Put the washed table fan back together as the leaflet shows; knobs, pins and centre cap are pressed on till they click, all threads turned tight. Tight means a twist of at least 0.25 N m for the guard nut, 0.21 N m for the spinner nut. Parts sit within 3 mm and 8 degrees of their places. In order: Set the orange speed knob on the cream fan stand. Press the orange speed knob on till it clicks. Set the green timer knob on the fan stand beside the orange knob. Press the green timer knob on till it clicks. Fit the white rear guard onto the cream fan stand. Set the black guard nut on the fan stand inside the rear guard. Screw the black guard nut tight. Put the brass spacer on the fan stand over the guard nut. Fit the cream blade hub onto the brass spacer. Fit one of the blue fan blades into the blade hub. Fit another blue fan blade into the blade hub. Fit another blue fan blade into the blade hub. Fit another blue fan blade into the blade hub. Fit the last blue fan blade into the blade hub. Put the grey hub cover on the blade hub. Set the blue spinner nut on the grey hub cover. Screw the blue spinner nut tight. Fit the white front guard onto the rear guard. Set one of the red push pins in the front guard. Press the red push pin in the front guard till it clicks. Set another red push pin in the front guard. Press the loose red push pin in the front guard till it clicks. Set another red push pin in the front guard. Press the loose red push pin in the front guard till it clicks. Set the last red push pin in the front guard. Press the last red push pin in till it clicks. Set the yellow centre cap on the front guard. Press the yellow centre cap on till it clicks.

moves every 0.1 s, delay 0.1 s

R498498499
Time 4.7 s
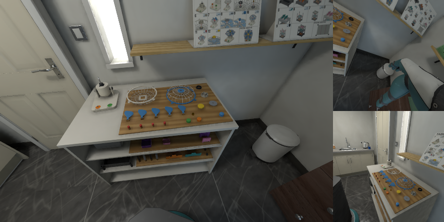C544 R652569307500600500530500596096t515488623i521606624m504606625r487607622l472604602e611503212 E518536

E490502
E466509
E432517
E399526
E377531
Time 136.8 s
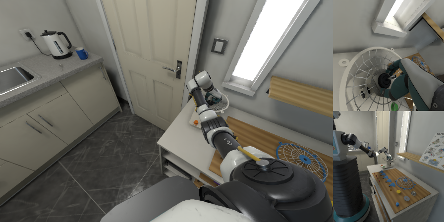C549 R581644400500600499597500522046t516516625i524577625m507577625r490540566l479539559e559610312 E474547

R499498499500437500500t499500500
R499497499501436500500
R499497499501436501500
R498497499500439501500
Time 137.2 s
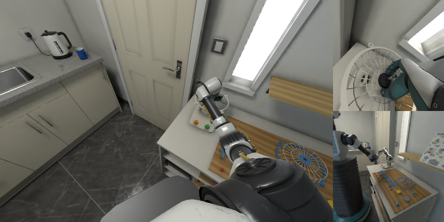C548 R581644400501600499552500585046t515516624i524577625m507577625r490540566l479539559e583610299 E474547

R498497499500444501500
R499497500500450501500
R500498500500453501500
R501498501500456501500
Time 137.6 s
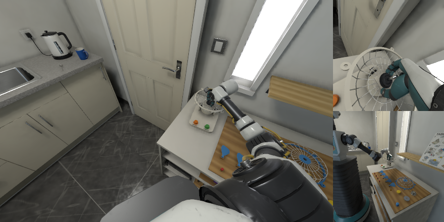C548 R580644400501600499491501600046t515516624i524577625m507577625r490540566l479539559e595601296 E474547

R500498500500457501500
R500497500500458501500
R500497499500459500500
R500498500501459500500
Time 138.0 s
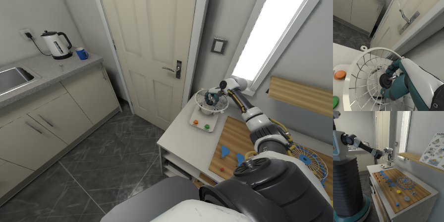C548 R580644400501600499435501576046t515516624i524577625m507577625r490540566l479539559e593595305 E474547

R498498499501466500500
R497498498500479501500
R498498497500492500500
R500498497
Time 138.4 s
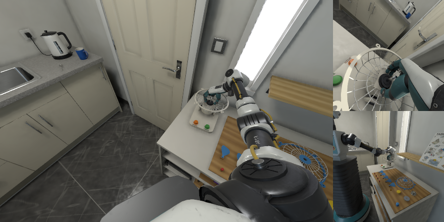C549 R580644400500600500412500547046t515516624i524577625m507577625r490540566l479539559e584591314 E474547

Rt500505500i500495500m499496500
hold
Rt500505500i500495500m500496500
Rt500505500i500495500m500496500
